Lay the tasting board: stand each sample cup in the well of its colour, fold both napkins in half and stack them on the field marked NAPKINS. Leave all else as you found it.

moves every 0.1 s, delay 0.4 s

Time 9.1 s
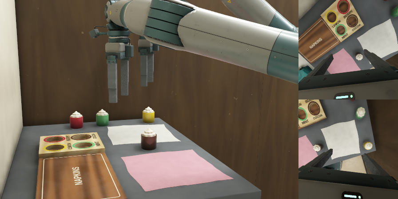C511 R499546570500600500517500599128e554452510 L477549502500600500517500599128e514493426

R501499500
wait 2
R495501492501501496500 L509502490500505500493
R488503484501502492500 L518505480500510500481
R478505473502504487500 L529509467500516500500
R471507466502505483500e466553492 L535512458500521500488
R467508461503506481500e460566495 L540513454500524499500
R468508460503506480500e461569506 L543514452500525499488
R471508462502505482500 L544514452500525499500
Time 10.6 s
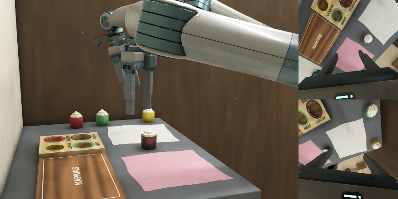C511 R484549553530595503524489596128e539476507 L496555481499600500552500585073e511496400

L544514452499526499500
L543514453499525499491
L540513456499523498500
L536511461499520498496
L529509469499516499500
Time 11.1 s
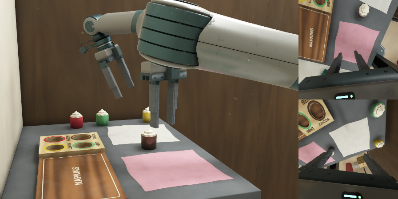C511 R479551547540592504526485595128e533489516 L513561463499600500578501562050e513499380

L522506478500512499500
L514503487
L507501494500504499500
hold
hold
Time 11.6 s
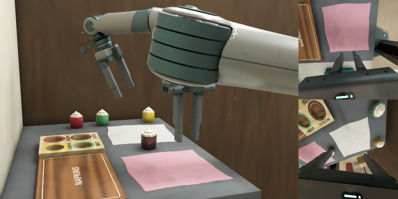C511 R479551547540592503526485595128e533489516 L527566447499600500593500538037e517504364

hold
hold
hold
R503499501 L502499501
L503498502
hold
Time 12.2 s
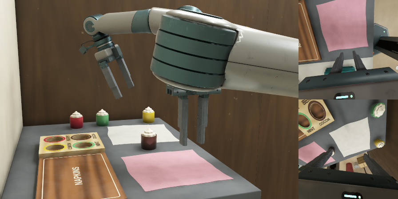C511 R479551547539592503526485596128e533489516 L529567445500600500594500533037e518505361

hold
hold
L501499500
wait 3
R502499502
R501497503500501501500
R501496504500502502500
R500494505500503503500
R499493506500503503500
R498491508501504504500e497504508
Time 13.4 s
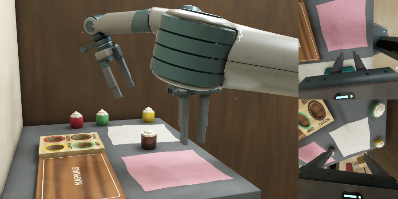C511 R479551547539592503526485596128e533489516 L530566445500600500594500533037e518505361

R496490509501504504500e499504509
R496489511501505505500e499503508
R495487511501505506500e498501510
R495485513501506507500e499501510
R494482514501506507500e500500512
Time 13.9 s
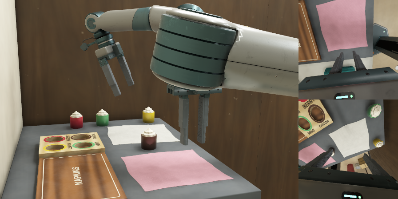C511 R478549549537593502530486595128e534488518 L530566445500600500594500533037e518505361

R493480515501506508500e500499513
R492479516501506509500e500498513
R491477517501507510500e501498513
R491475518502507510500e501497513
R490472518502507511500e501496514
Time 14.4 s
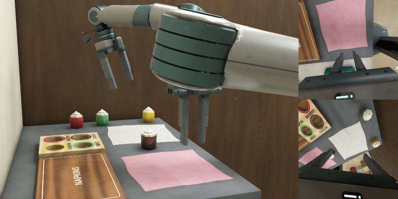C511 R475543554528596501539488591128e534487520 L530566445500600500594500533037e518504361

R490470518502507511500e502496514
R489468518502507512500e503495514
R489466519502507512500e503495515
R489464519503506513500e503494514
R489462518503506513500e504494514
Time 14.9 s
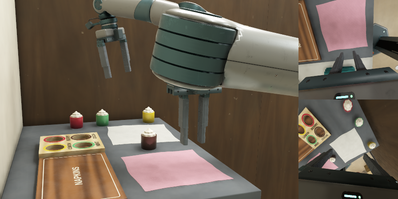C511 R471534560517599501547491588128e535485522 L530566445500600500594500533037e518504361

R489460517503505514500e504494513
R489457516503505514500e505493514
R490456515504504514500e504493512
R490454514504504514500e505492513
R491453512504504514500e506492511
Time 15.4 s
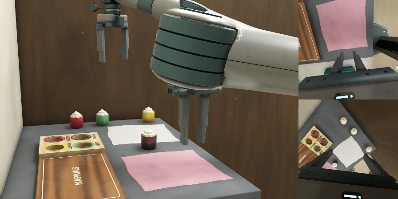C511 R466521568500600503556497583128e536482526 L530567445500600500594500533037e518505361

R491452510505503514500e505491511
R491452507505502514500e505492510
R492452505505501514500e505492510
R492452502505500513500e506492511
R493453500505499513500e505491509
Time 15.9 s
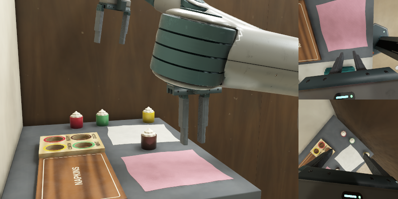C511 R461503573482598508561504579128e538478530 L530566445500600500594500533037e518504361

R494454497506499512500e504491509
R494457494506498511500e505492508
R495459492506498510500e505492508
R495462489506497509500e505492507
R496465488505496508500e505492507
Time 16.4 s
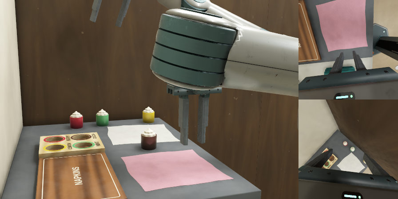C511 R456483575463592516561510579128e540474533 L530566445500600500594500533037e518505361

R496469486505496507500e505493507
R496473484505496506500e505493507
R496477483505496505500e505494506
R497481482505495504500e504494505
R497485482505495502500e505494505
